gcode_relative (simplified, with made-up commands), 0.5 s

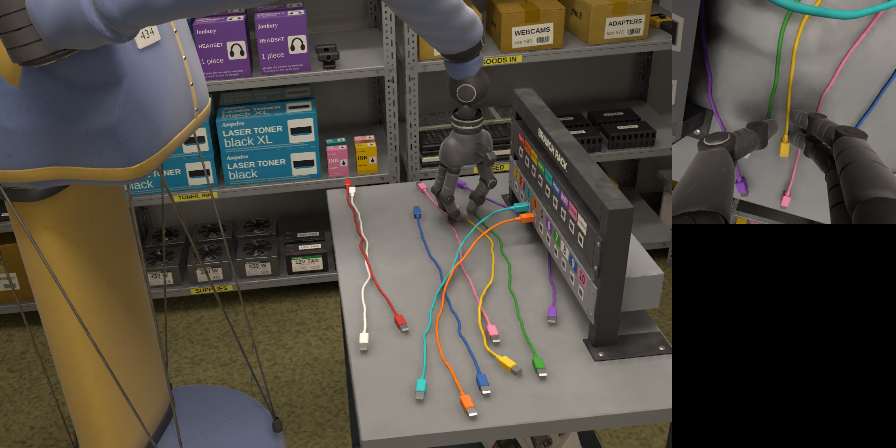R 721 95 23, -2 3 -100, -77 -63 0, 12, tips 0 -18 176, 15 16 178, -15 17 178. Base. Camera 882 -1336 802, -25 83 -49, 96 25 -7

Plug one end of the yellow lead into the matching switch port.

G91 G1 X-11.8 Y4.4 Z0.9 A0.0 B0.0 C0.0 S24.8
M100 (thumb) 0.0 -7.3 0.4
M100 (index) 0.0 5.1 0.0
M100 (middle) 0.0 4.9 0.0
